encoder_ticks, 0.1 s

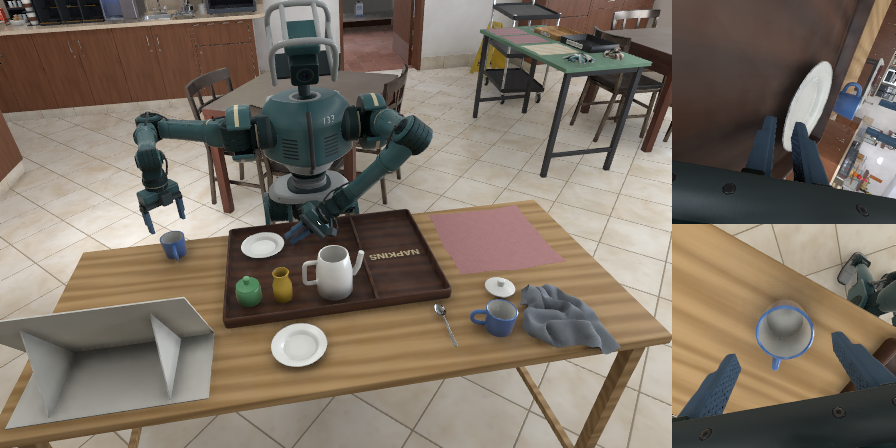R joints 89 118 -86 131 -88 92 -26, 222 -462 121, 1 0 -100, -64 77 -1, 94. L joints 106 7 -141 128 -39 -27 40, 265 -95 38, 0 -83 -56, 0 -56 83, 17. Torso joints 355. Base. Camera 1436 -107 863, -82 11 -56, 16 99 -4
3066,3386,1075,3540,1052,3098,1749,94,3255,2129,445,3499,1610,1737,2505,17,355,0,0,2048

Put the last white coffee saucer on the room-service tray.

3065,3386,1075,3540,1052,3097,1749,94,3254,2139,446,3502,1609,1743,2499,17,355,0,0,2048
